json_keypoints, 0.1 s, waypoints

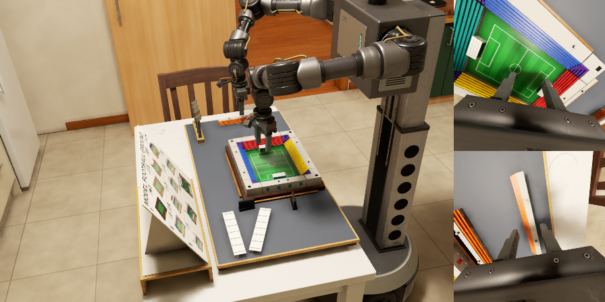R 476 -329 101, 0 0 -100, 0 -100 0, 44. L 461 20 132, 0 -1 -100, 37 -93 0, 54. Base. Camera 816 1438 1090, -12 -82 -56, -98 19 -6
{"right": {"points": [475.8, -328.8, 221.0, 476.0, -297.2, 100.9, 476.2, -360.8, 101.1]}, "left": {"points": [461.7, 20.6, 251.7, 474.9, -14.3, 131.8, 447.4, 54.1, 131.5]}, "base": [0.0, 0.0, 0.000]}

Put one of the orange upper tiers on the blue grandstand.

{"right": {"points": [475.6, -329.2, 221.3, 476.1, -297.5, 101.2, 476.2, -361.1, 101.3]}, "left": {"points": [481.7, 56.1, 250.6, 499.2, 23.1, 130.7, 463.8, 87.7, 130.4]}, "base": [-0.1, 0.0, -0.001]}
